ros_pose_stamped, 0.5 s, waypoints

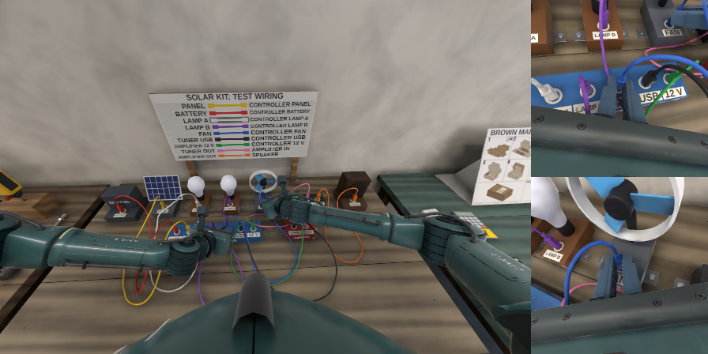R 554 -23 56, 70 42 -57, 51 -86 -1, 10. L 442 111 49, 72 -26 -65, -34 -94 0, 10. Base. Camera 113 -4 567, 75 -3 -67, -5 -100 0
right_pose: {position: {x: 0.5545, y: -0.0231, z: 0.0556}, orientation: {x: -0.855, y: -0.232, z: -0.446, w: 0.127}}
right_gripper: {position: 0.0099}
left_pose: {position: {x: 0.4417, y: 0.1113, z: 0.0495}, orientation: {x: 0.893, y: -0.158, z: 0.414, w: 0.073}}
left_gripper: {position: 0.0099}
base: {forward: 0.0000, left: 0.0000, turn_left: 0.000}

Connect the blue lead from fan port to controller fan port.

right_pose: {position: {x: 0.5542, y: -0.0231, z: 0.0566}, orientation: {x: -0.855, y: -0.232, z: -0.445, w: 0.127}}
right_gripper: {position: 0.0249}
left_pose: {position: {x: 0.4417, y: 0.1113, z: 0.0495}, orientation: {x: 0.893, y: -0.157, z: 0.414, w: 0.072}}
left_gripper: {position: 0.0249}
base: {forward: -0.0001, left: -0.0001, turn_left: 0.000}
